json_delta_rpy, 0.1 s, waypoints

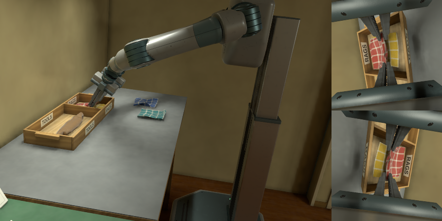R 749 -52 64, 49 12 -86, 87 0 50, 11. L 749 53 64, 49 -13 -86, -87 0 -50, 4. Base. Camera 225 1503 604, 9 -94 -34, -99 -13 10

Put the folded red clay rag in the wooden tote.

{"right": {"position": {"x": -14.4, "y": -0.2, "z": -11.1}, "rotation": {"roll": 0.1, "pitch": -0.2, "yaw": -0.1}, "grip": 0.06}, "left": {"position": {"x": -15.1, "y": 0.3, "z": -12.1}, "rotation": {"roll": 0.1, "pitch": 0.0, "yaw": 0.0}, "grip": 0.02}, "base": {"forward": 0.0, "left": 0.2, "turn_left": 0.0}}
